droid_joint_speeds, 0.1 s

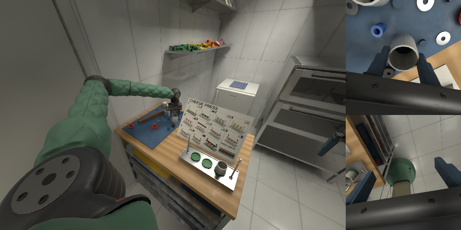R joints 92 53 -81 118 -84 99 -114, 670 -213 1200, 0 0 -100, 0 -100 0, 110. L joints 97 70 -114 93 -88 72 68, 751 601 962, 0 0 -100, 72 -69 0, 51. Torso joints 764. Base. Head 42 34. Camera 129 62 1541, 61 55 -57, 67 -74 0

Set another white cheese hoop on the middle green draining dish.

[0.00, 0.00, 0.00, 0.01, 0.00, 0.00, 0.00, 0.00, 0.14, 0.07, 0.10, 0.08, 0.02, 0.23, 0.01, 0.58, 0.001, 0.000, 0.000, 0.00, 0.00, 0.00]
